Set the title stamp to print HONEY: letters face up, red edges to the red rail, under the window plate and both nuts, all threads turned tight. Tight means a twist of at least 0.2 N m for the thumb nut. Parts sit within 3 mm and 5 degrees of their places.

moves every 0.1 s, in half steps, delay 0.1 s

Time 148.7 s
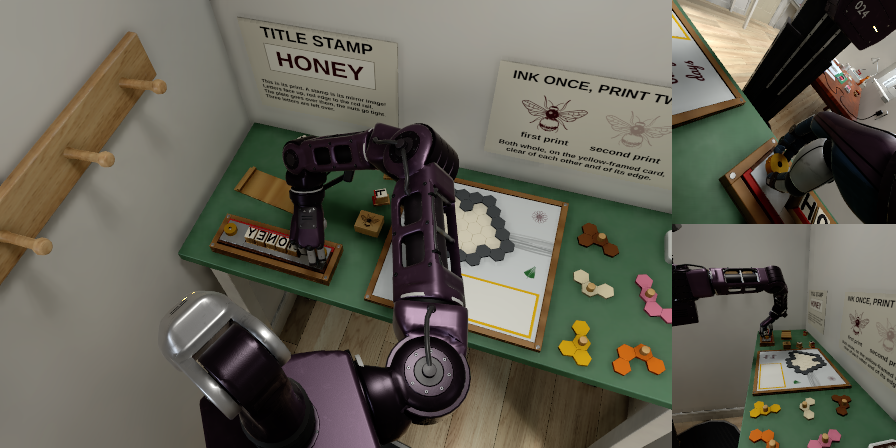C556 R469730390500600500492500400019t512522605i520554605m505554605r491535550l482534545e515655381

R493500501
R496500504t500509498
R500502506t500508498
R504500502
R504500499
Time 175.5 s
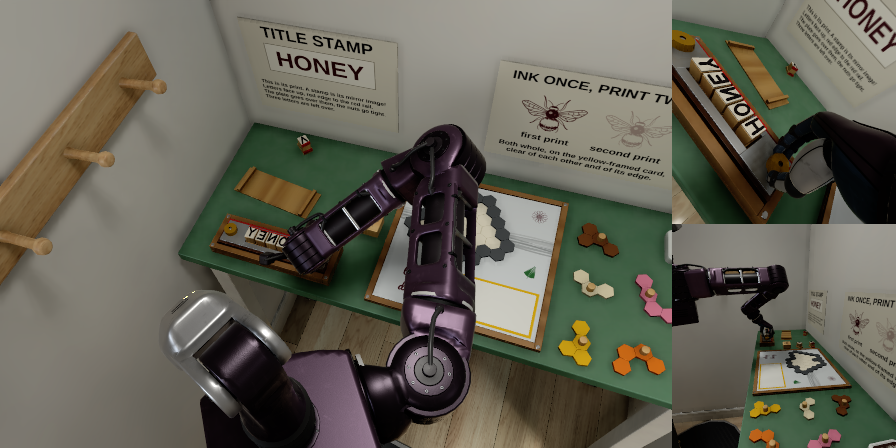C556 R468732391499600500520501598018t513524604i520554605m506555605r491536547l482535543e520652380

R503498497500556497500t500504499i500498499m499495498e438474495
R503498497500526500500r500500501
Rt500505499l500500501
Rt500507499m499495499
Rt499508499
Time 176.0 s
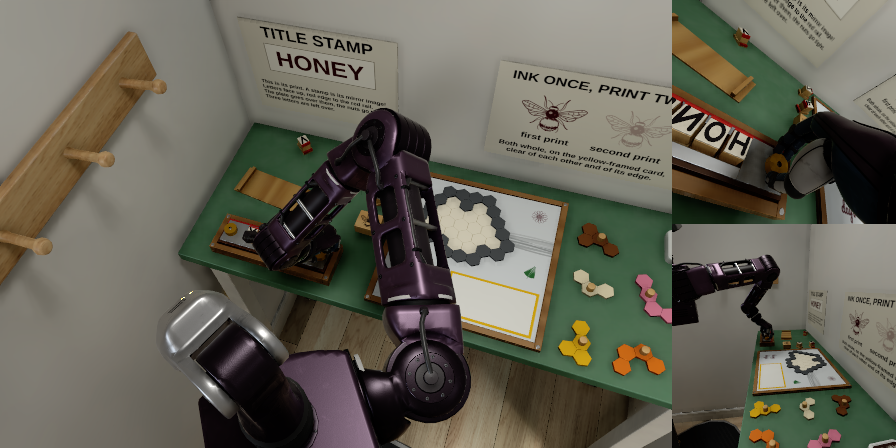C556 R468732391500600501559500581019t514522604i520554605m505555605r492536548l482535543e505644379

R499498496500496500500t499505499m500497499
R499498496500488500500t500501500i500499500m500500499e497488497
R500498497500474500500t500498500i500502500m501502500
R500498497499452499500t500496500i500504500m500504500e514478495
R500498497499430499500i500503500
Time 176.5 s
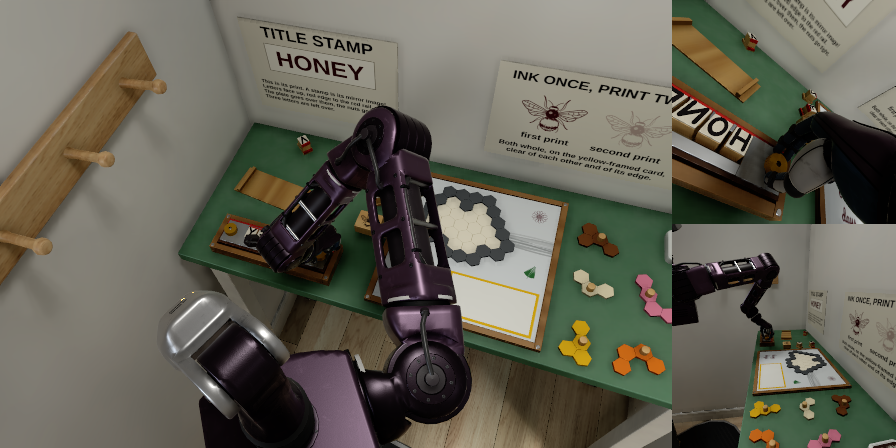C556 R469731391500600501550499587021t514521605i521555605m505556605r492536548l482535544e504642379

R499498496500408500500e575498498
R499498496499392501500t499500500i500502500m500502500r500500501l500500501e623530497
R500500497499384501500e653552488
R501500499499382501500r500500501l501498503e651560473
R500498500501384501500i499501500r500498503e631552464
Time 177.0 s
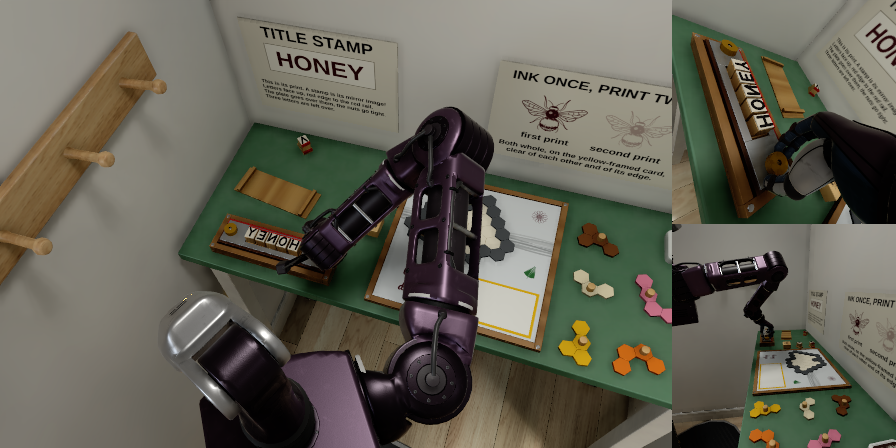C556 R469731391501600499470501595027t513519605i521559605m505560605r492536549l481535545e525645378

R499498499501386501500r500498504l500500503e594530466
R497498497500388503500r500499502l500500503e543494479
R497498497499396501500r500500502e486448497
R497496503500424503500r500500502e459438506
R497494506501454504500e469462505
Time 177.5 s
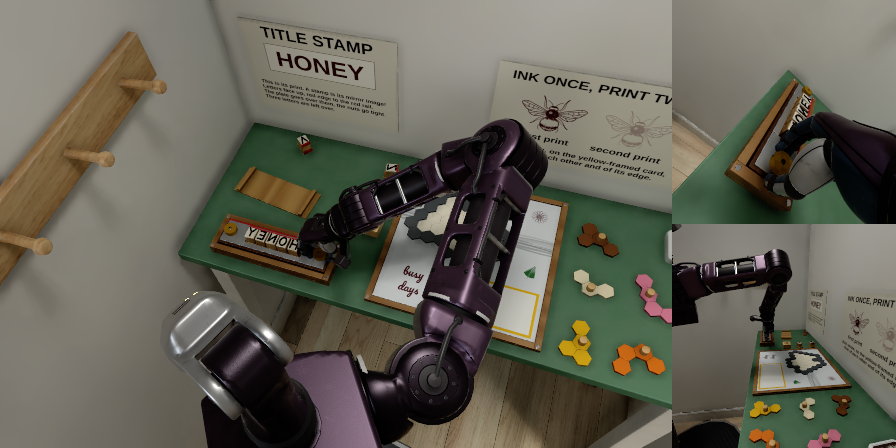C556 R469732390502600499406502534028t513519605i520560605m505561605r492534553l482533549e542647372

R498498504501470501500r500500502e496496501
R499498501501474501500
R497500497500472500500l500500501
R499500496500472500500
R500500497500472500500
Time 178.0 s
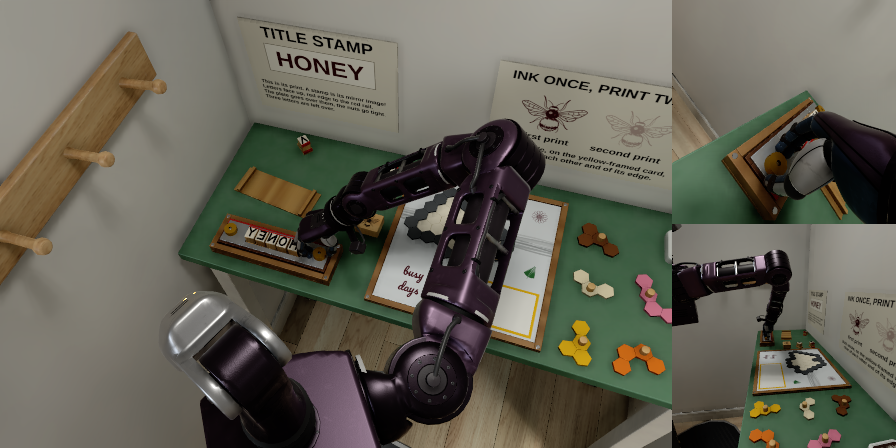C556 R468731391500600500400500508028t513519605i520560605m505560605r492534555l482533550e541647373

R499498499500470500500
R499500499500446500500e498544504
R499500499500412500500
R497500497500390500500
R497498497500382500500e433538528
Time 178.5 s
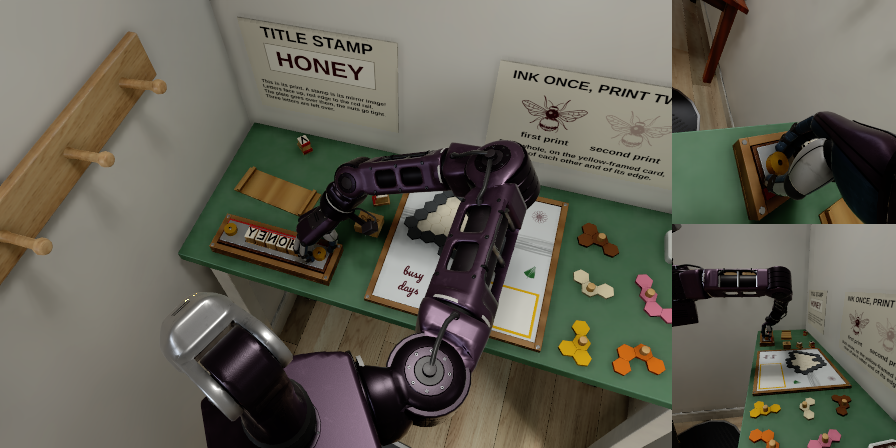C556 R469731391501600500408501462028t513519605i520560605m505560605r492534555l482533550e543658373

R497498497500382500500e411512531
R497498497500384500500e403494528
R499500499501398499500e403480525
R499502499501412499500
R500500500501446499500
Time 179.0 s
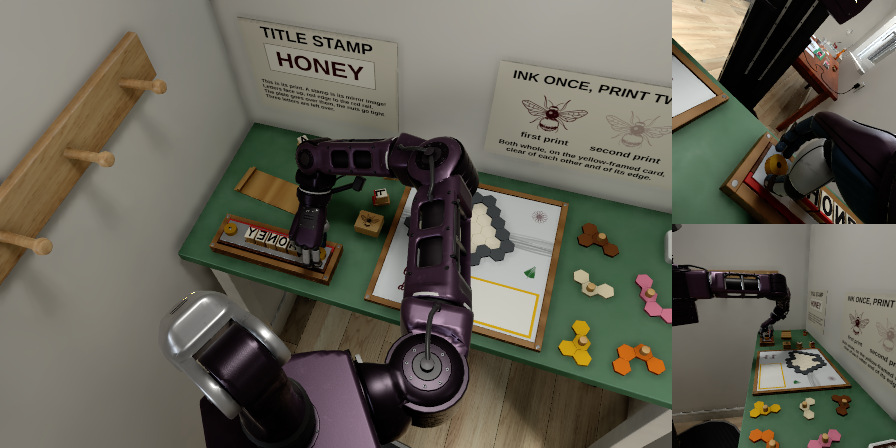C556 R468731391499600500475500403028t513519605i520560605m505560605r492534555l482533550e523662380

R500500500501474499500
Re482478501
hold
hold
hold
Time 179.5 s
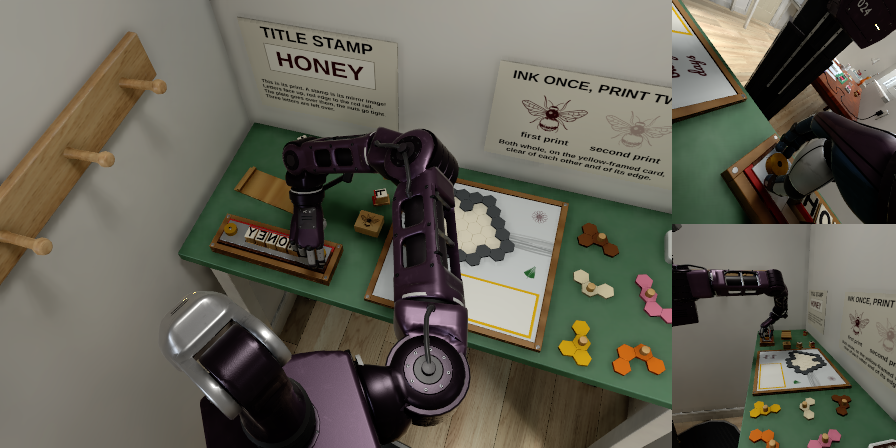C556 R469731391500600500493500400028t513519605i520560605m505560605r492534555l482533550e515658381

R500498497500506497500t500505500i500496500m500495500
R499498496500510497500
R499498496500516500500m500495500
R499500499500524500500t499500500i500496500m500495500
R499500499500544500500m500497500
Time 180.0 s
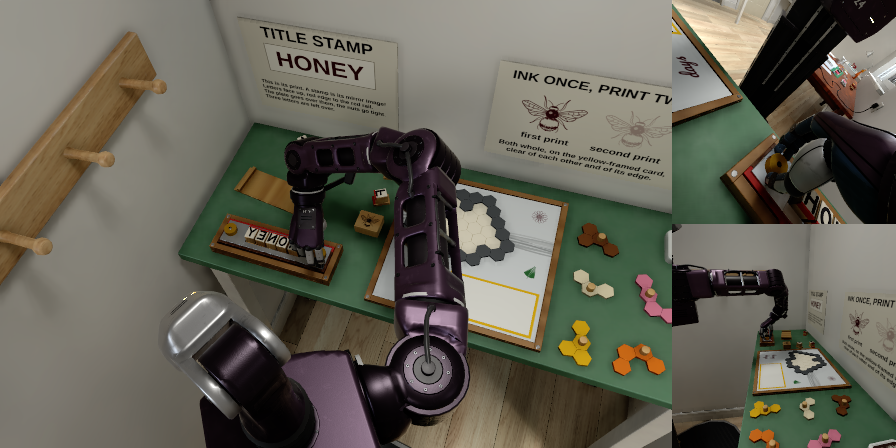C556 R468731391500600500485500401021t513521605i520556605m505556606r492534555l482533550e516658381

R500500497500564500500i500496500m500500499
R500500497501592501500t501506499i500500499m500497499e588512483
R500500500503614500500t502511497i500499499m500495498r500500498l501500498
R500498500503626500500t502511497
R499498499501624501500t502509498i499497500m499493498r500500497e586478466
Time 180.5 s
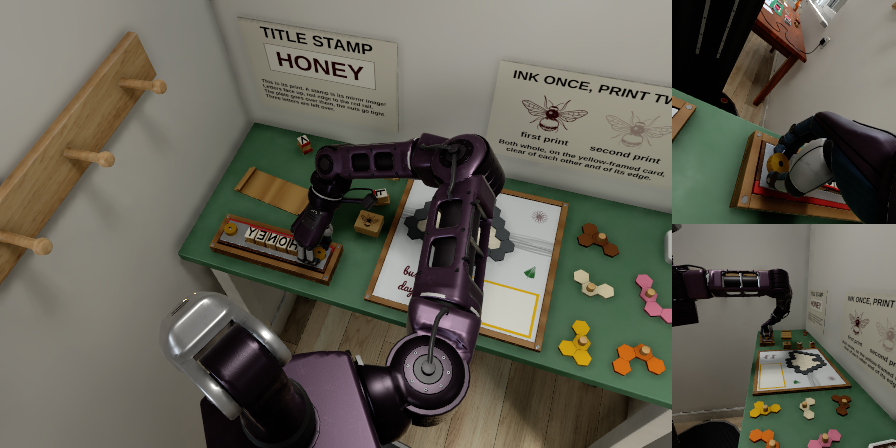C556 R469732391501600501425501434019t512524604i520555605m506556606r492534554l482533549e531659378

R497496497500594503500t501507498i499496499m499492497l501500498
R499496499500558503500r500500498
R499498499501534501500r500500498l500500498
R499498499500528500500t500507499i500497500m500493498r500500498l500500498
R499498499500528500500t500508498r500500498
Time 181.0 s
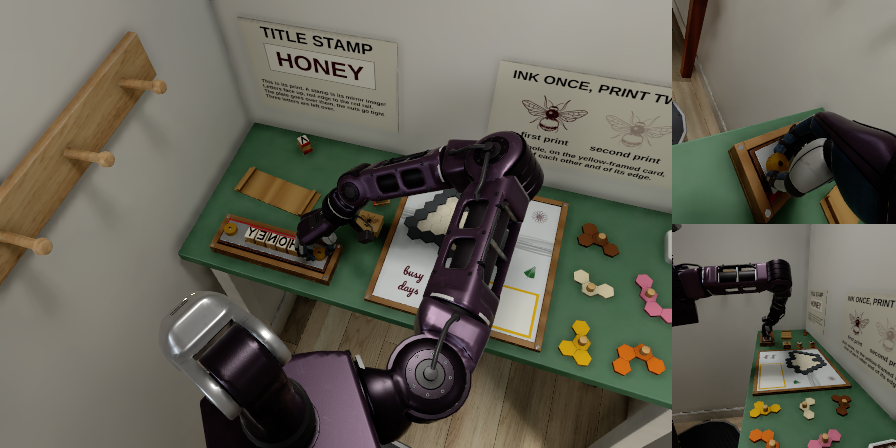C556 R468732391500600500401500489018t513524604i520554605m505555606r492534551l482533547e542654373

R499498499500526500500t500505499i500498500m500495498r500500498l500500498
R499498499500526500500r500501499l500501499
R499498499501528499500m500494498
R500498500501528499500e472454502
R501498499500528500500
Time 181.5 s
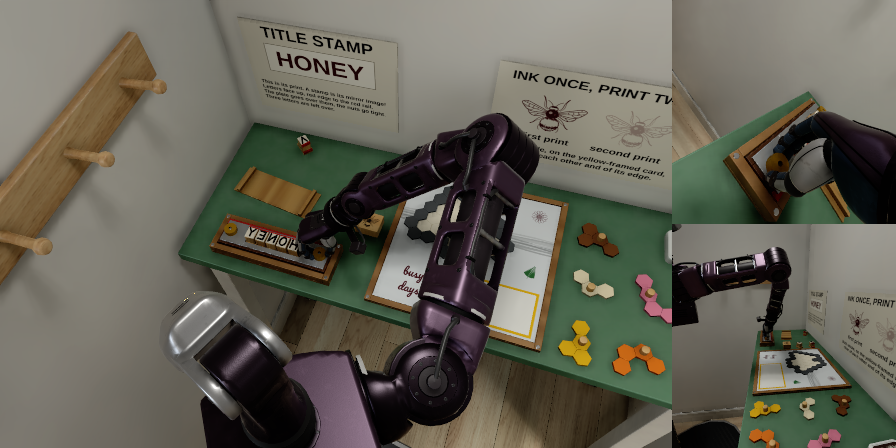C556 R468732391501600500401501512019t513523604i520554605m505555606r492534549l482534545e539645373

R500500497499528501500
R500498497500530500500e537540493
R500498497501532499500t500506499i499498499r500501499
R500498500501532499500t501507498i499497499m499493497l500500499
R500498500500532500500t501508498
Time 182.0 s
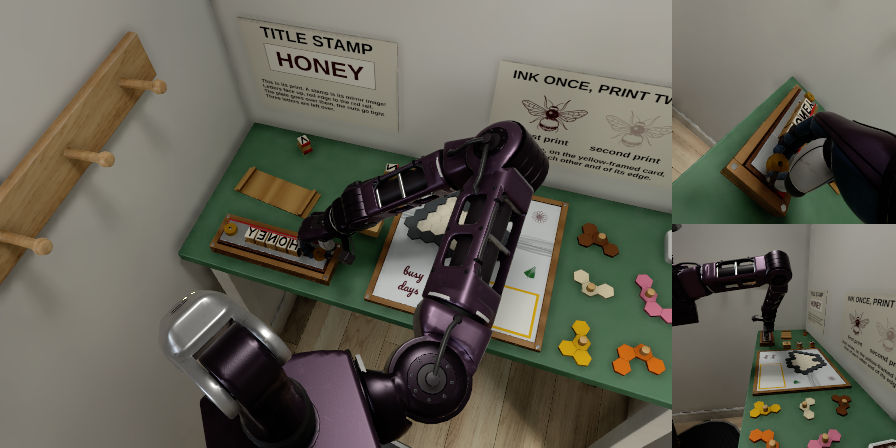C556 R468732391501600500406501535019t513523604i520554605m506556606r492535549l482534545e542648372

R500498500500532500500r499501499l500501499
R501498499500532500500m500493497l500501499
R501498499501538499500r500501499
R501500499501568499500
R501500499501602499500e473548515
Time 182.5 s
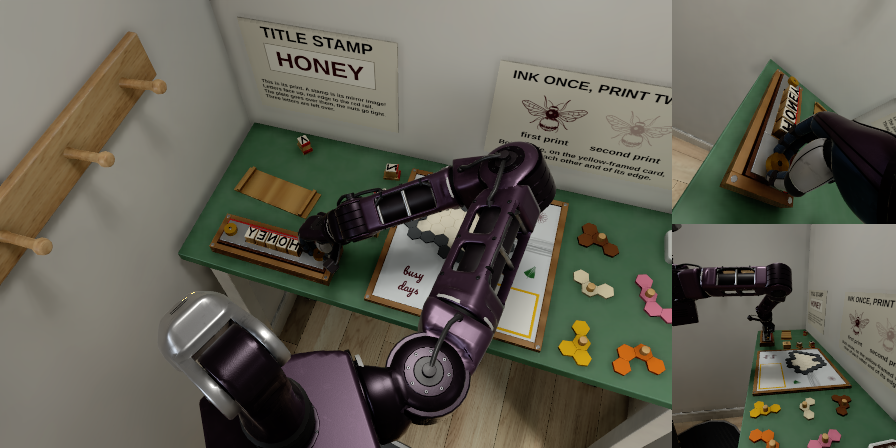C556 R468732391501600500418501557018t514524604i520555605m505555606r491536548l482535543e547657371

R500498497501626501500e434530532
R497500497500632500500t498507499i499496499e395492546
R496500496500624500500
R500498497501614499500e329386532
R503498497502602496500e344394512
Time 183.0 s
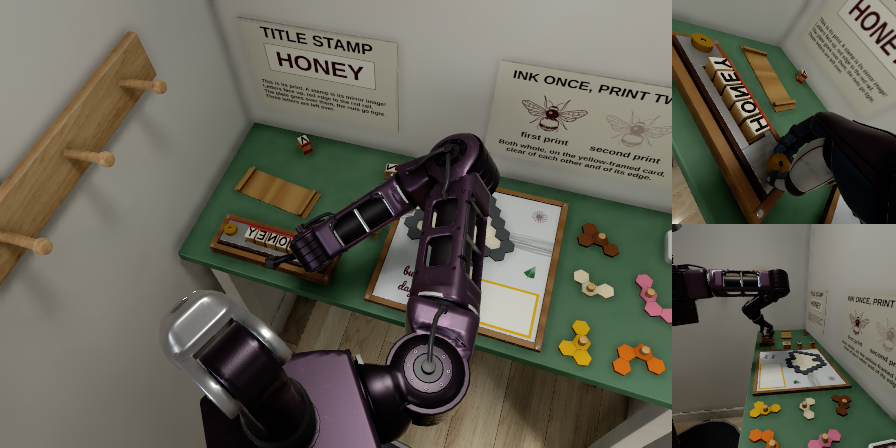C556 R468732391499600499508501600018t512524605i520554605m505556606r492536547l482535543e529659378

R503496497502590496500e376430496
R503498497500562497500t500506498i500498499m500494498e428470494
R503498497501532499500t500505498
Rr500499501
Rt500507498
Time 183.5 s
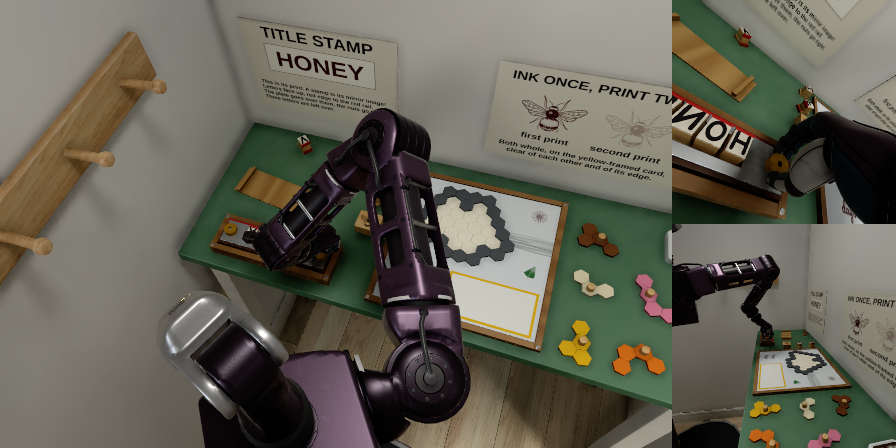C556 R468732391500600501559499581019t513523604i520554605m506555605r492536547l482535543e504644379

Rt500509498
R499498496499496499500t500507499m500496499r500500499
R499498496499490499500t500502500i500499500m500499500e499492499
R500496497500478500500t500498500i500501500m500501500r500501500e502482496
R500496497500458500500t500496500i500503500m500503500
R500498497499436501500t499496500i500504500m500504500
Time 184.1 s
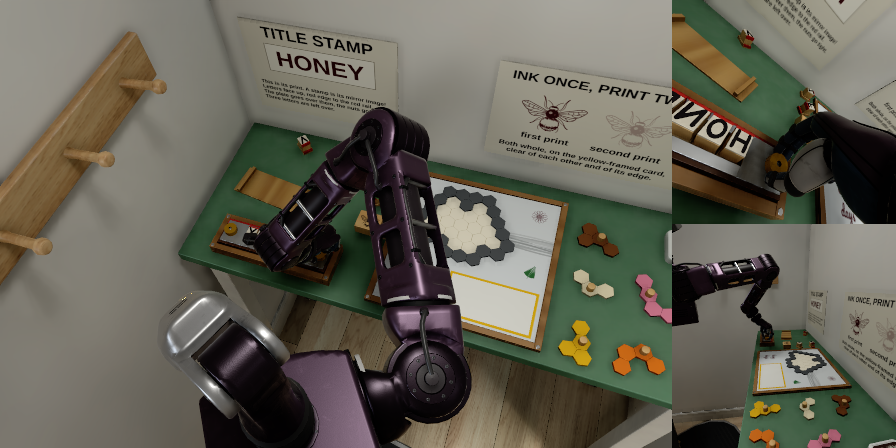C556 R468732391501600500556499583020t514522605i520555605m506555606r492535547l482535543e504642379

R500500497497412500500m500503500e564494498
R499500496499394501500m500503500r500499502l500499502e610520498
R499500496500386500500r500498503l500498503e646544492
R500498497500382500500r500499502l500498505e655558478
R500498500500382500500i500501501r500498503l500500503e638554466
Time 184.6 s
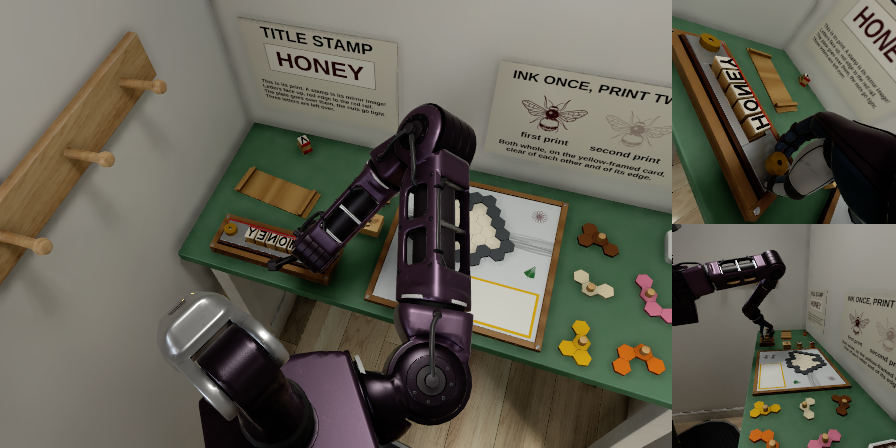C556 R468732391501600499484501599028t513518605i520559605m506560606r492535550l482534545e523644378

R500498500500384503500t500501500r500498503l500500503e606536464
R499500499500386503500i500501500m499500499e563504474
R497500497500392503500r500500503l501499502e499452493
R497498500500418503500e463438505
R497494506500450503500e462452506
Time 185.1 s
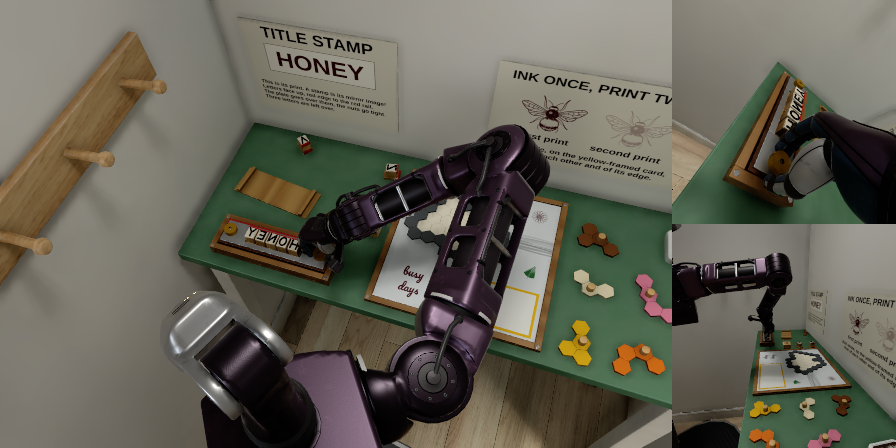C556 R469732390502600500414502552029t513519605i520560605m506560605r492533553l482533549e542648372

R498496504501468501500e486486502
R499498501501472501500
R499498499500472500500e526542498
R497498497500472500500
R497498497500472500500
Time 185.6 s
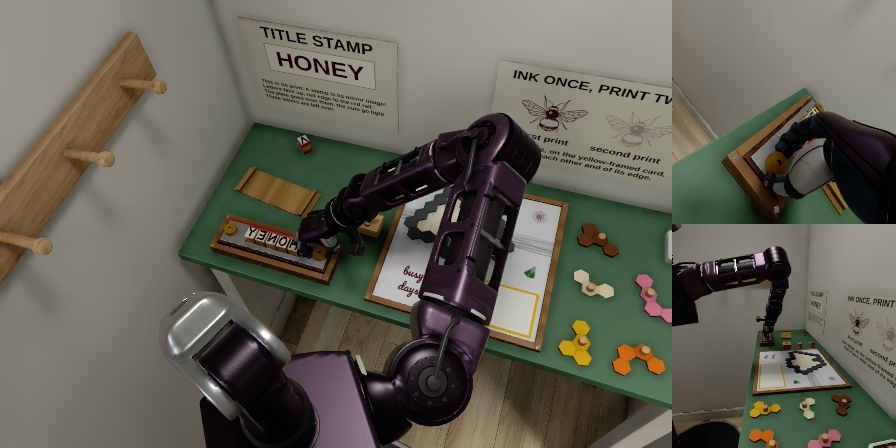C556 R469731391501600500401501512028t513519605i520560605m505560605r492533555l482533550e540645373

R499500496500472500500
R500500497500452500500
R499500499500420500500e486558511
R499500499500394500500
R496498498500384500500
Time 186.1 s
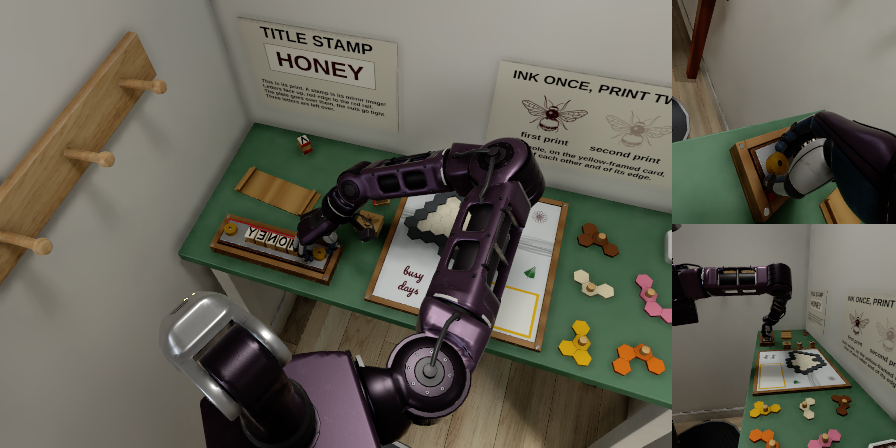C556 R469731391501600500403501475028t513519605i520560605m505560605r492533555l482533550e543658373

R497500497500382500500e414518531
R497500497499382499500
R499500499499392499500e402486524
R499502499501410499500e410474518
R500500500501438499500
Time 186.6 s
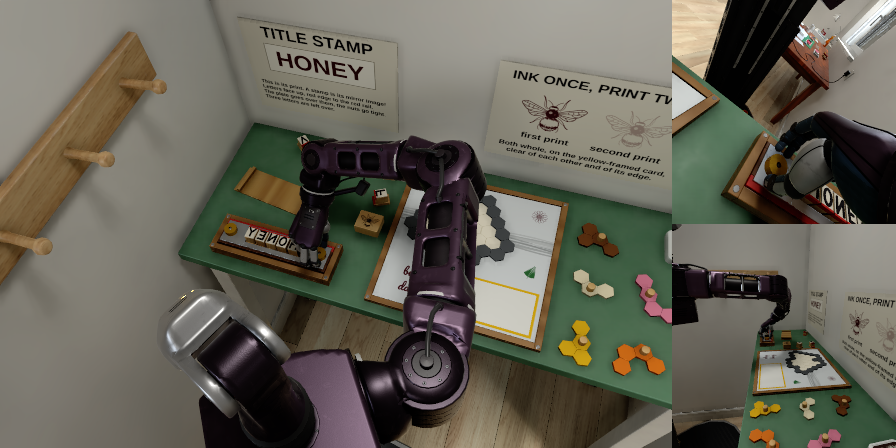C556 R468732391500600499465499406028t513519605i520560605m505560605r492533555l482533550e524663380

R501498499503470497500
hold
hold
hold
R496498498500504500500t499506499i500496500m500496500
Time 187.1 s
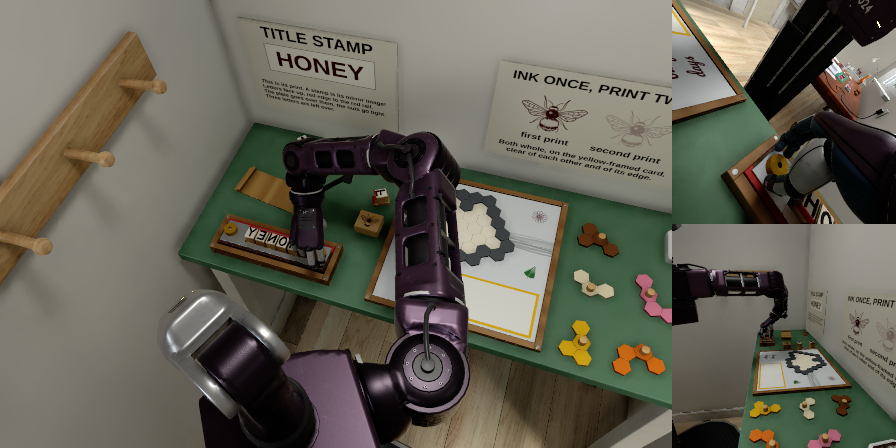C556 R469732391500600500492500400028t513519605i520560605m505560605r492533555l482533550e516659381

R496500498500508500500
R499500499500516500500t500505500i500496500m500496500
R500500497500524500500t500499500i500496500m500496500
R500498497500542500500i500496500m500496500
R500500497500564500500i500501500m500496500
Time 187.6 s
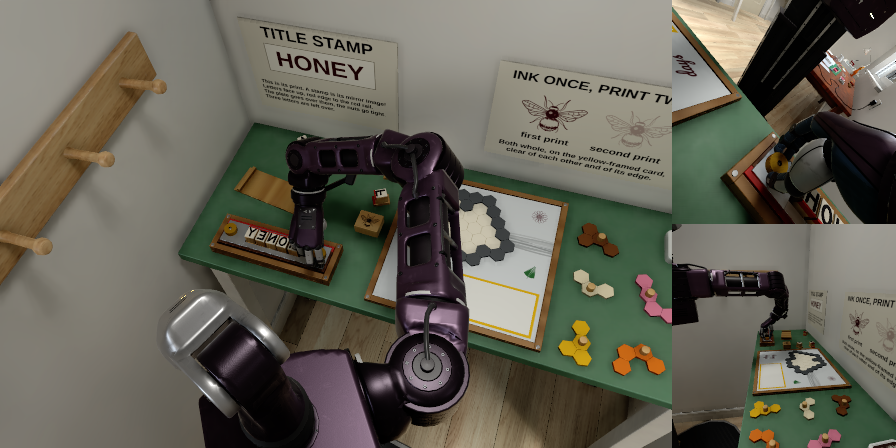C556 R468732391500600500482500402021t512522605i520556605m505556605r492533555l482533550e518660381

R499500499500592500500t501502500i499500500m501500500
R500500500503614500500t501507499i499498499m500499499
R500498500503624500500t501511498i499495499m500496498r500500498l500500498
R499496499501622501500t501509498
R499496499500594503500i499494499m500493498r500500497l501500498e556476475
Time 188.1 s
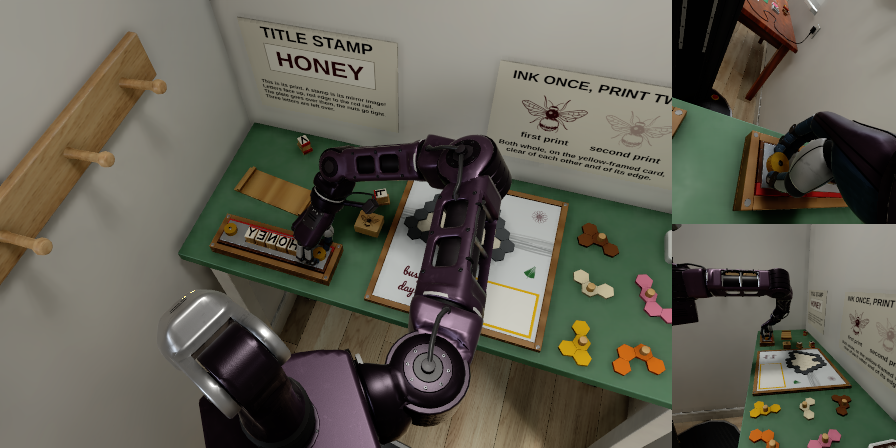C556 R469732391502600501419502442019t513524604i520555605m505557605r492533555l482533550e536658376

R499496499500560503500l501500498
R499498499501534501500r500500498
R499498499500528500500r500500498l500500498
R499498499500528500500t500506499i500496499m499495498r499500498l500500498
R499498499500528500500r499500498
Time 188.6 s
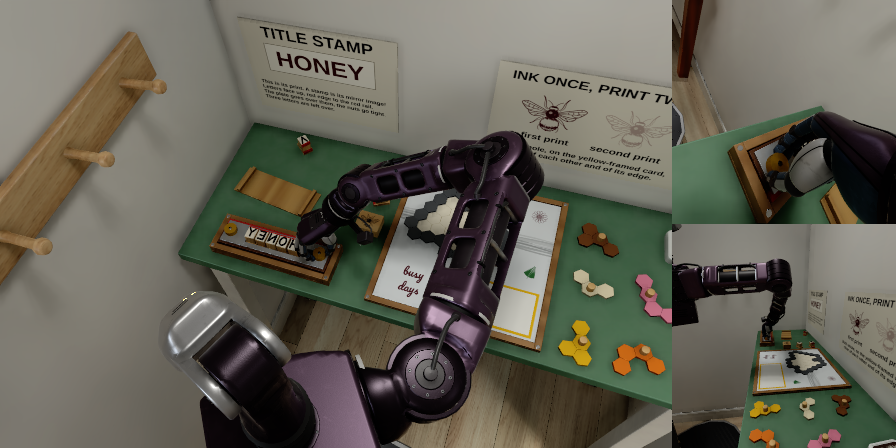C556 R468732391501600500400500491019t513524604i520554605m506556606r492533551l483533546e542653373

R499498499501528499500t500505499r499501498l500501499
R499498499501528499500i499497499r500501499
R500498500501528499500m500496499e474458502
R501498499500528500500
R500498497499528501500e520514495
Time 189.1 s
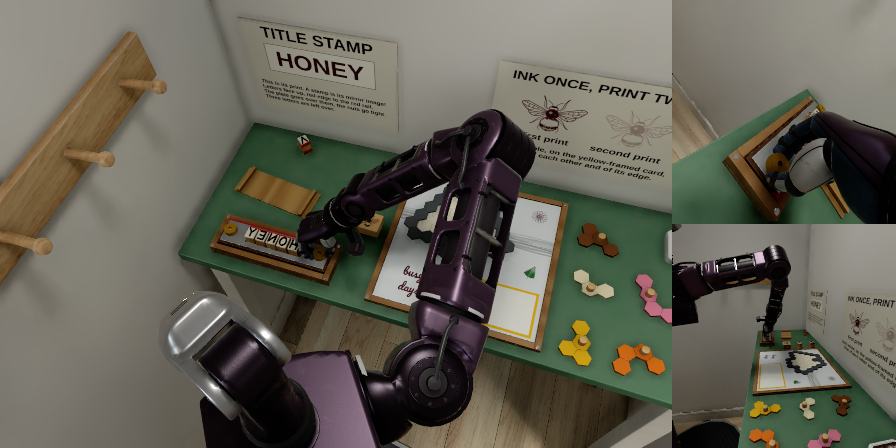C556 R468732391501600500401501514019t513523605i520555605m505556605r492534549l482534545e537642374

R500498497499530501500e538540491
R499498499500532500500
R499498499501532499500
R500498500501532499500t502506498i499496499m500495498r500501499l500501499
R500498500501530501500t501505499
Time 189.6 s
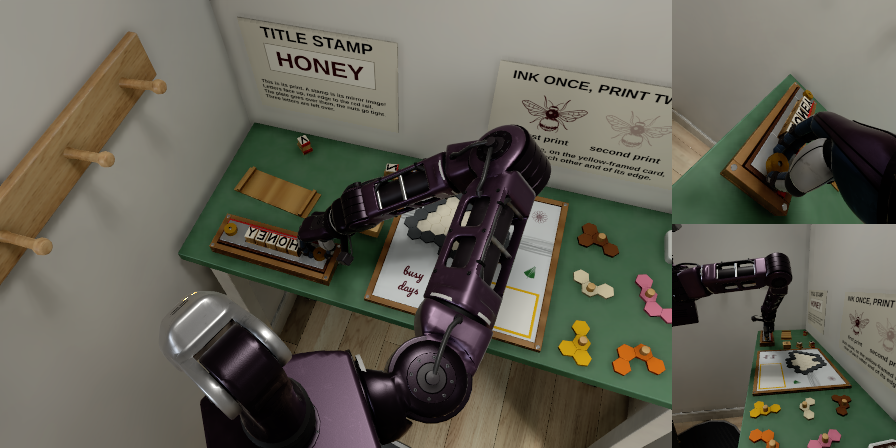C556 R468732391501600500408501538019t512523604i520555605m505556606r492534549l482534545e544651372

R500498500501530501500m500496498
R500498497500536500500t500506499r500501500
R500500497500568497500
R499500499501602499500t500506498m500495498e471546516
R499498499503626500500t500507498i499494498e434534532
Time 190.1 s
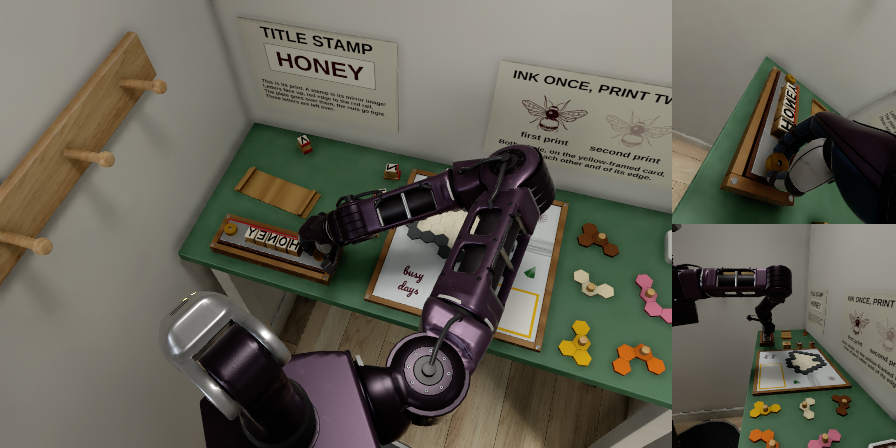C556 R468732391501600499425501566019t513524604i520555605m505556605r492535549l482535544e547660371

R497500497501630501500r499501499e397492545
R496500496500622500500l500500499
R500498497501614499500i499495499e326384531
R501496499502604496500r500500499e341390512
R503496500502590496500e378428496
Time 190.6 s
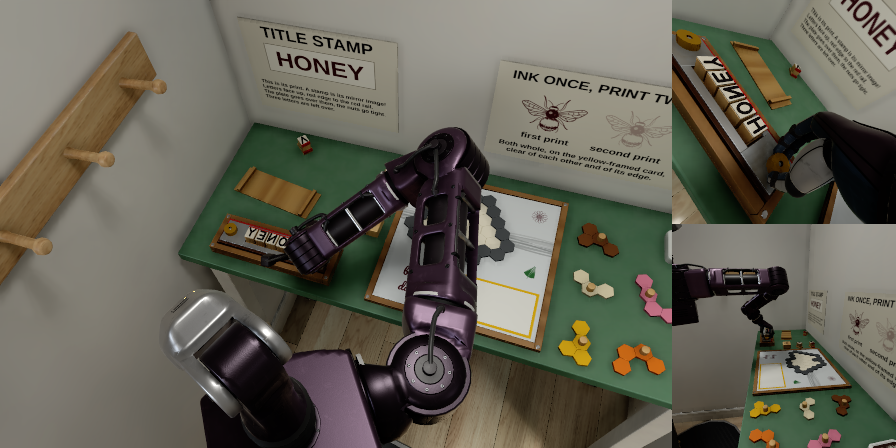C556 R468732391499600499517501599019t512524604i520554605m505556605r491536548l482535543e521653380

R501496499500562497500e428468494
R503496497500530500500
R503498497500510500500t502507498i499497499m500496499
R501498499t502506499m500497499r500500501l500500501
hold
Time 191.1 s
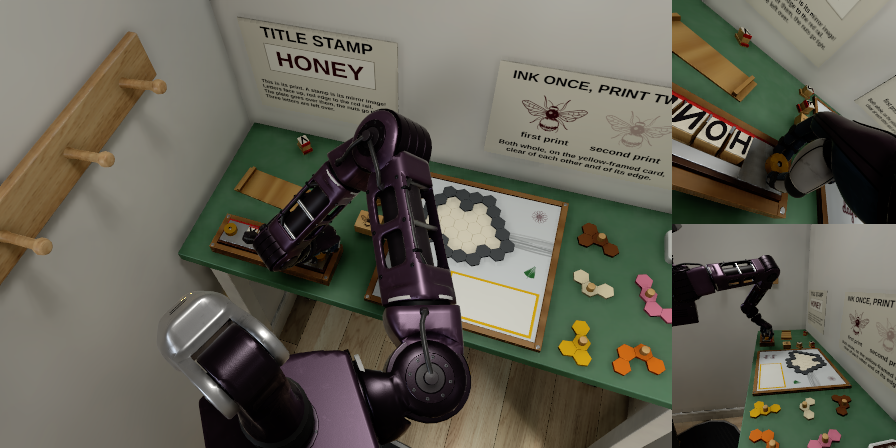C556 R468732391500600500558500581019t512523604i520554605m505555605r491536547l482535543e505644379

R500498497499498499500t500505499i500498499
R500496497500492500500t500502500i500499500m500499500r500500499l500500499e497488497
R500496497500480500500t500499500i500501500m500501500l500500499e499480496
R500496497501458499500t500497500i500504500m500504500
R500498497501436499500t500497500i500504500m500504500
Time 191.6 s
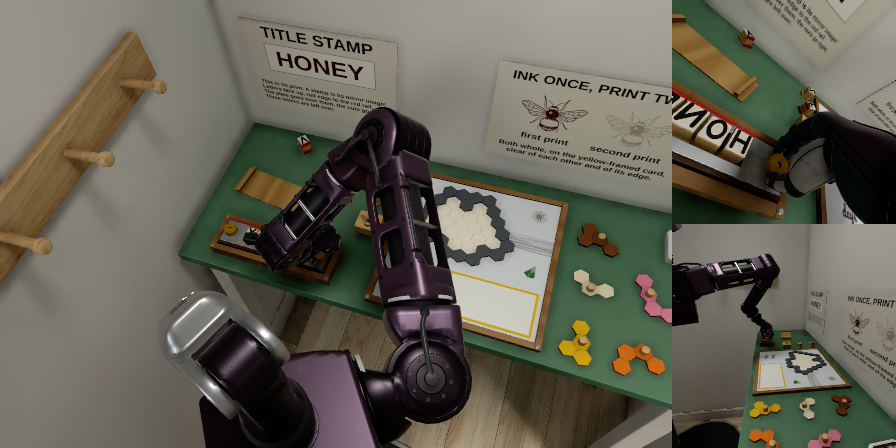C556 R468732391500600500554500584021t513521605i520554605m505555605r491536547l481535543e504642379

R500500497500412500500e567494498
R500500497497396500500e613520498
R500498497497386500500i500502500m500501500r500498502l500500501e646546489
R500498497500384500500r500498505l501499505e652554478
R500500497501384501500r500500504l501499503e638552466
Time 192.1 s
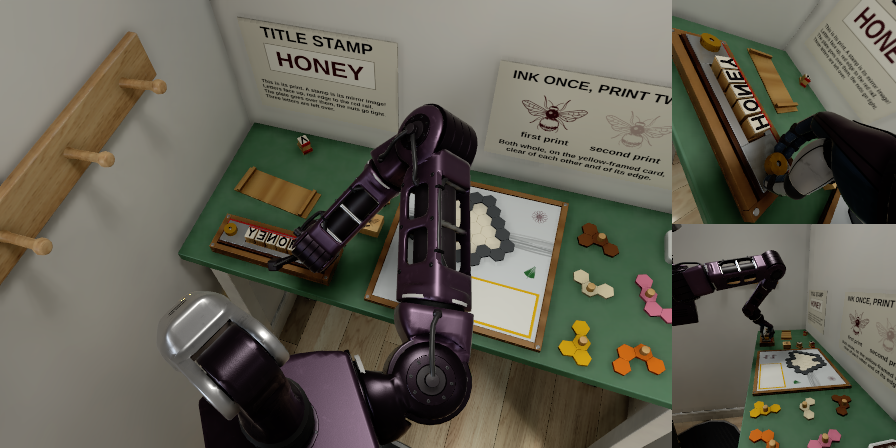C556 R468732391501600499484501599027t513519605i520559605m505559605r492535547l481535543e523644378

R500498500500384503500r500500503l501498504e606534464
R499500499499388501500r500500502l501499503e559504475
R496498498499392501500e495452494
R497498500500418503500r500500502e463436505
R497494506501450504500r500500502l500500501e466454505
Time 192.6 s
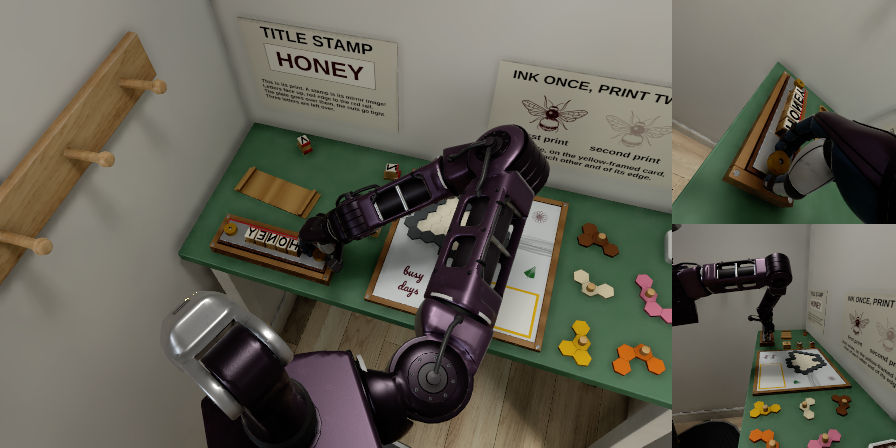C556 R469732390502600499410502543029t513518605i520560605m505560605r492534553l482533549e542648373

R498496504501470501500l500500501e489490502
R499498501500474500500
R499500499500472500500r500500501
R497500497500470500500
R500500497500470500500
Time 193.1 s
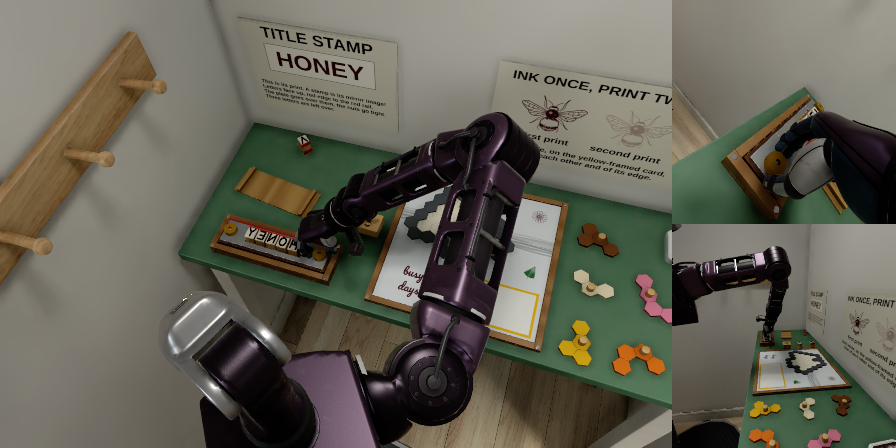C556 R468731391501600500401501512029t513518605i520560605m505560605r492534555l482533550e540646373

R500498497500472500500
R499500499500452500500
R499500499500420500500e487554510
R499500499500394500500
R497498497499384501500e431534529
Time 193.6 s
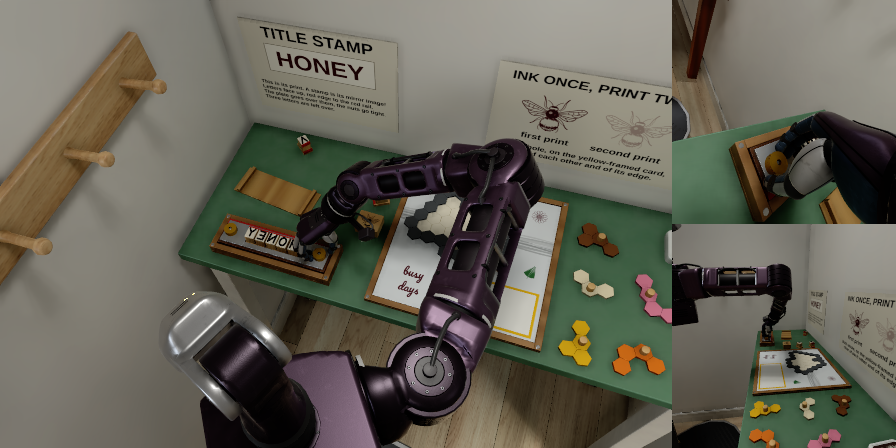C556 R469732391501600500403501475029t513518605i520560605m505560605r492534555l482533550e543658373

R497500497500382500500
R497500497500384500500e406502528
R497500497501392499500e400484525
R497498500500408497500e407468518
R499500499500438497500
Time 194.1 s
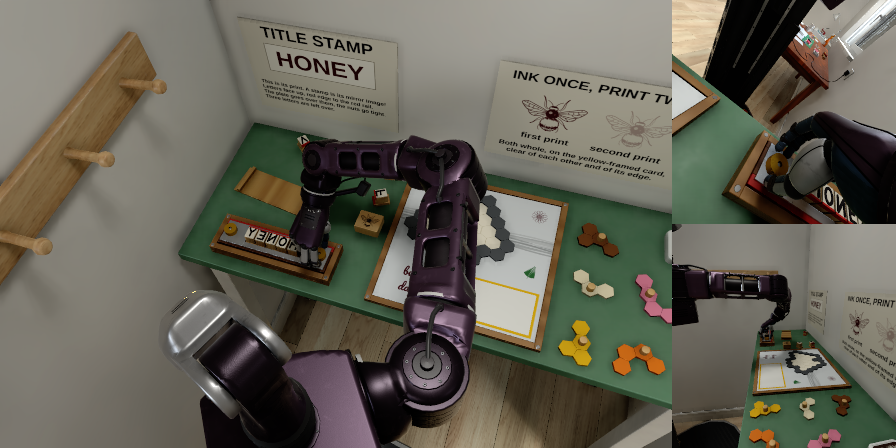C556 R468732391499600500465500406029t513518605i520560605m505560605r492534555l482533550e524662380

R500500500501470499500
R501500499
hold
hold
R499498499501504499500t499506500i500495500m500495500
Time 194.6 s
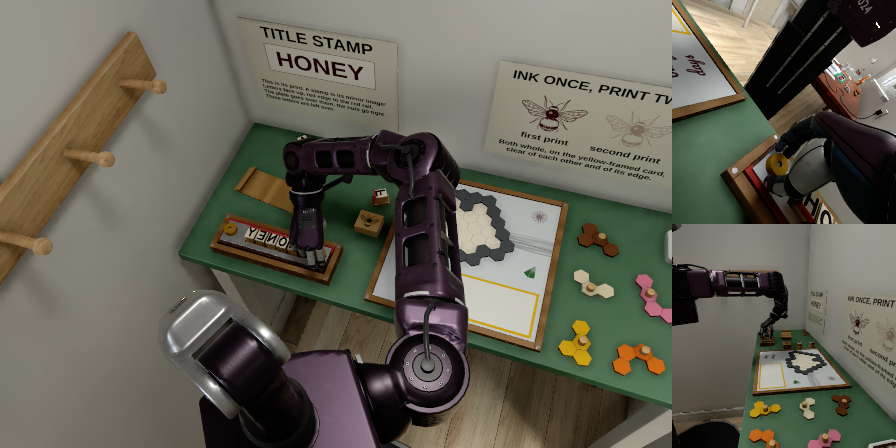C556 R468732391500600500492500400029t513518605i520560605m505560605r492534555l482533550e516660381

R499498499501508499500
R499500499501516499500t500506500i500495500m500495500
R499500499500526500500i500495500m500499500
R500500497500544500500t501503499i500498500m500498499
R500500497500562500500t501508498i499497499m500496498r500500499l500500499
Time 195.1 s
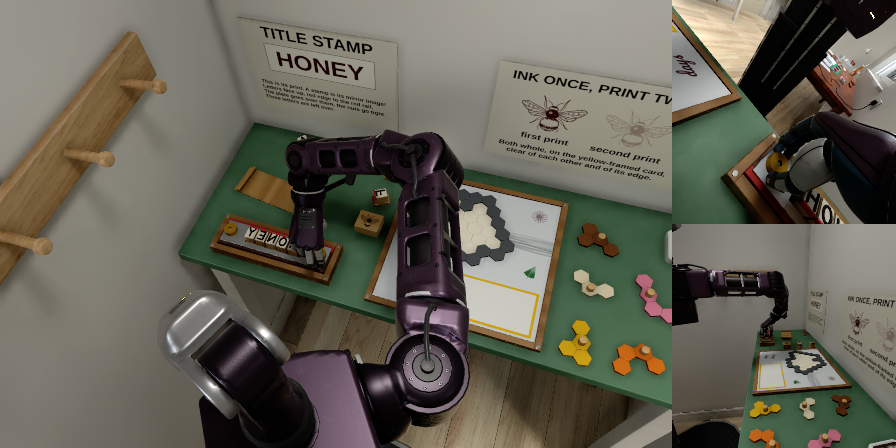C556 R468732391501600500482500402021t512523605i520556606m505557606r492534555l482533550e518660381

R500500497500592500500r500500497l500500498
R499498499501614501500i499497499m500495499
R499498499501628501500t501507498l501500498
R499498499501624501500t501508498i499496499m499494499r500500498l501500498
R499498499500592503500t501509498r500500498e556476475
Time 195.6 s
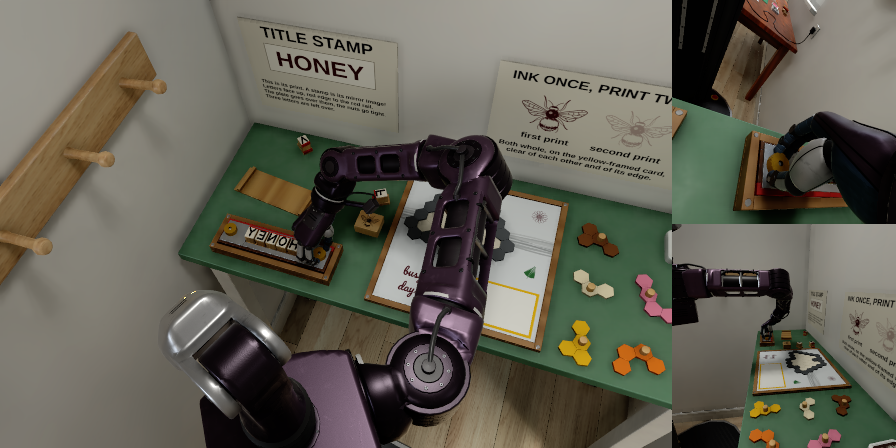C556 R469732391501600500418501442019t512524604i520555605m506556605r492534553l482533548e536658376

R497498500500556503500i499495499m499493498r500500498l500500498
R497498500500534500500r500500498l500500498
R497498500501528499500t500506498i500497499m500495498r500500498
R497498500501528499500t500507498r500501498l500501499
R499500501500528500500t500509498i500496499m500495498
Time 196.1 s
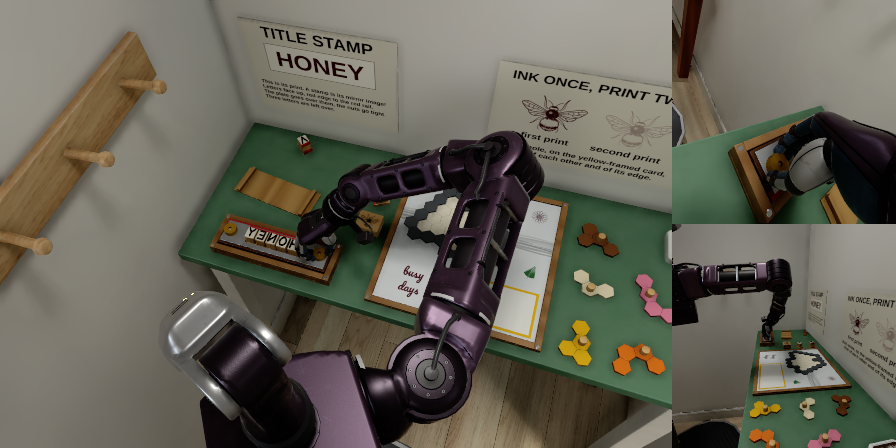C556 R468732391501600500400501491018t513524605i520554605m505556606r492534550l482533545e542653373

R499500499500526500500t500510498i499496499l500501499
R499498499501526499500t500509498i499497499r500501499l500501499
R500498500501528499500t500510497i499496499e472456502
R500498500500528500500t500506498i499497499
R499500499500528500500t500507498e520512495
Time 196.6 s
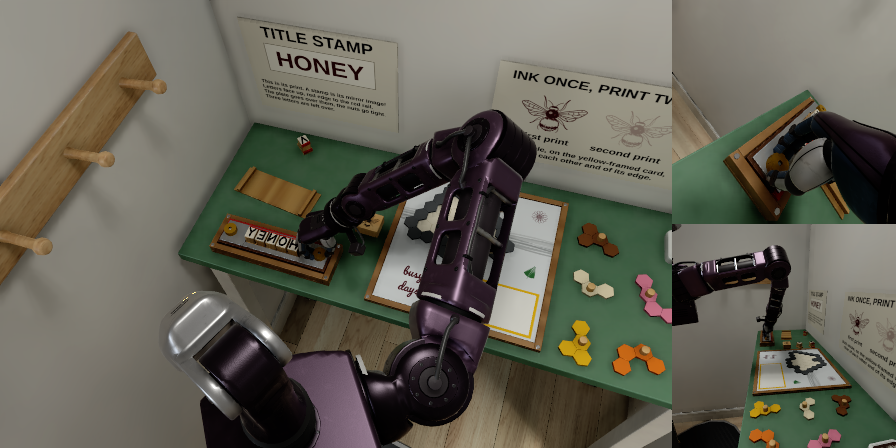C556 R468732391501600500401501514018t513524605i520555605m505556605r492535548l482534544e537642374

R499500499500530500500t500508498
R500498500500532500500t500507498
R500498500500532500500i500498500m500496499r499500501l500500501
R500498500501532499500m500495498
R500498500501532499500t500508498i499496499
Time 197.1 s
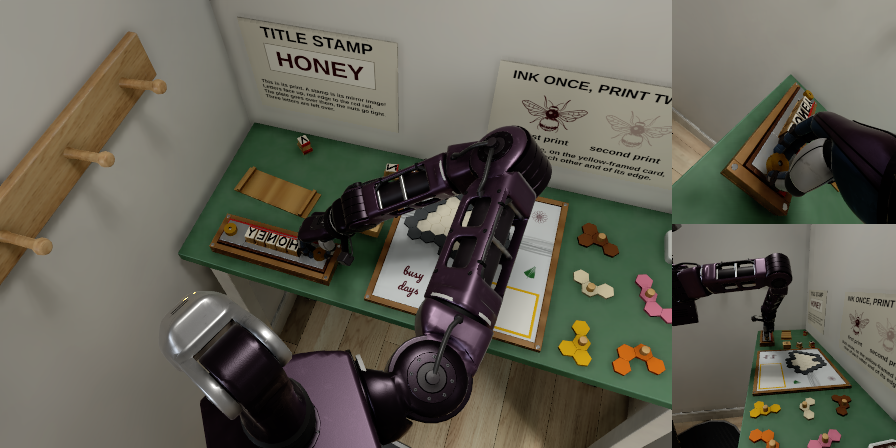C556 R468732391501600500407501538018t512524604i520555605m505556606r492535548l482534544e544651372

R500498500501532501500t500506499i499497499
R500500500501536501500t500507499i499496499
R500500500500568500500t500508498m500494498r500500499
R500500500499602499500t500509498l500500499e467540517
R500500500500624500500i499495499r500501498e434528532
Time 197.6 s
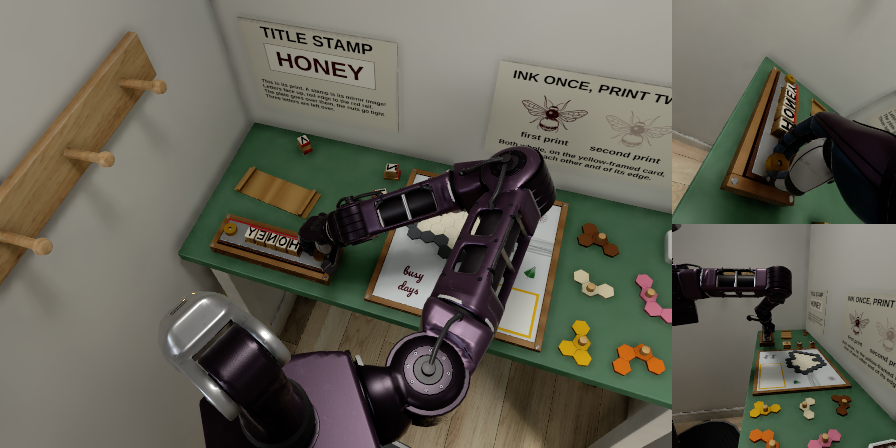C556 R468732391501600500426500567018t513524605i520555605m505556605r491535549l482534544e547660371

R499500499501628499500e394494545
R497500497501624499500l500501499
R499500499501616499500e325384533
R503498500503604497500e341392512
R504498499502590496500e380432498
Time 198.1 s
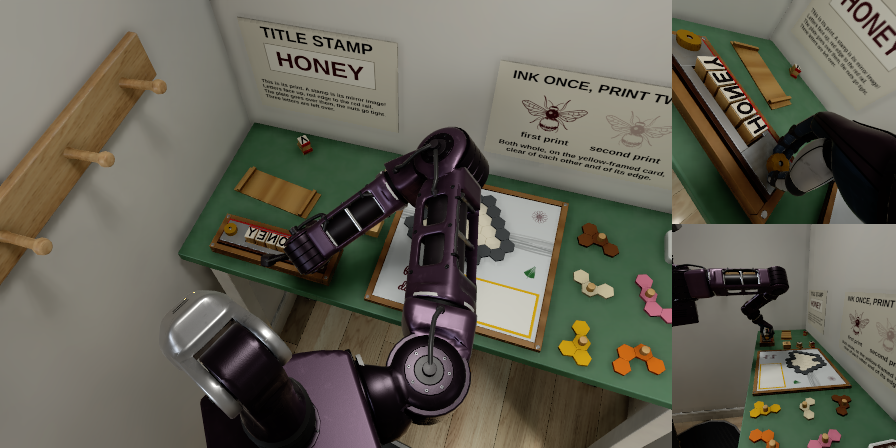C556 R468732391499600499517501599018t511524605i520554605m506556605r491536547l481535543e521653380

R503498497500564497500e425468494
Rt501507498i500498499m499496498
Rr500500501l501499501
Rt501508498m500495499
R501498499500500500500t500509498i499497499
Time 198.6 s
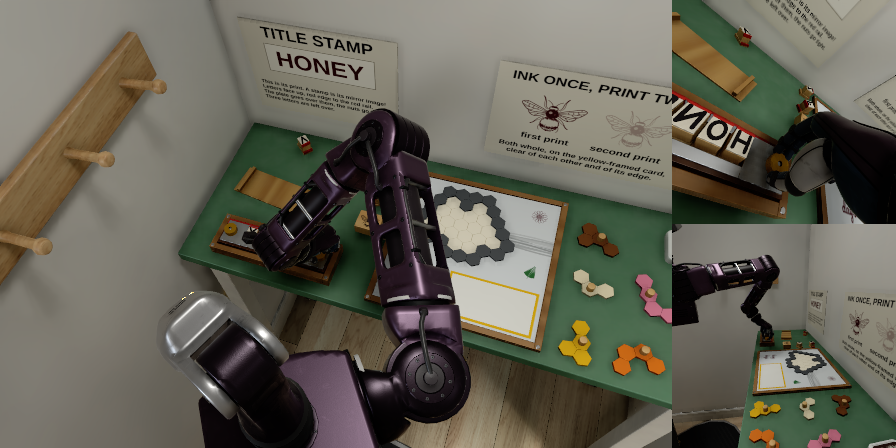C556 R468732391500600500558500581018t512523605i520554605m505555605r491536547l481535543e504644379

R501498499500498500500t500507498i499498499m500497499
R500498497500492500500t500502500i500499500m499499499e501492499
R500498497500480500500t500499500i500501500m499502499r500500499e499482496
R500498497500458500500t500497500i500504500m500504500
R500498497500436500500t500496500i500505500m500505500
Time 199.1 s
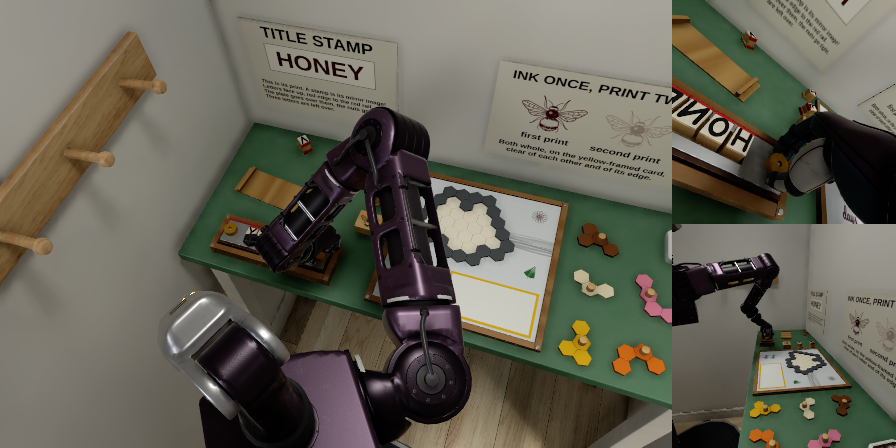C556 R468732391500600500551500586021t513522605i520555605m505556605r491536548l482535544e504642379

R500498497499412499500m500503500e568494499
R500498497499394499500t499497500r500500501e613520498
R500500497500384500500i500501500r500499504l500500502e647546490
R501500499500384503500i500501500m500501500r500499503l500499503e654558476
R501498499499382501500t500500499r500497504e638550466
